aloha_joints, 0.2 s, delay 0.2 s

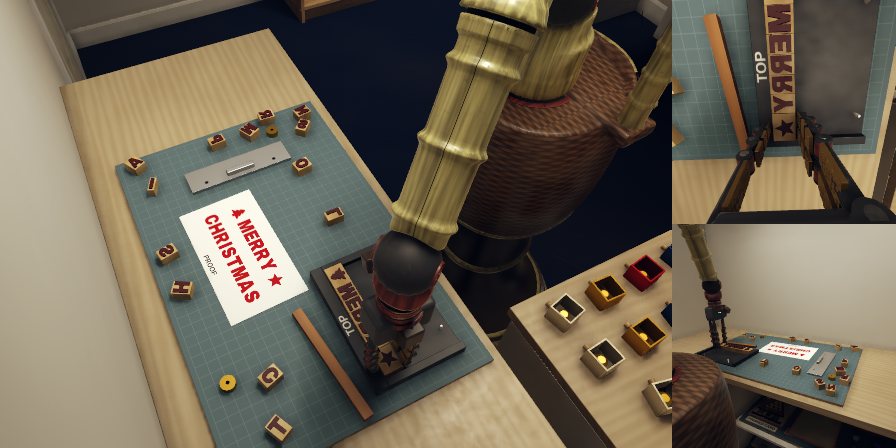R joints -29 29 32 82 -1 36 -56, 563 296 53, 0 -1 -100, -100 7 0, 40. Torso joints 245. Base. Camera 821 562 887, -31 -51 -80, -86 52 0
[-0.510, 0.507, 0.565, 1.436, -0.013, 0.628, -0.978, 0.31, 0.245, 0.000, 0.000, 0.000]

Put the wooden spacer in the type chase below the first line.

[-0.478, 0.502, 0.541, 1.419, -0.007, 0.675, -1.043, 0.23, 0.245, 0.000, 0.000, 0.000]
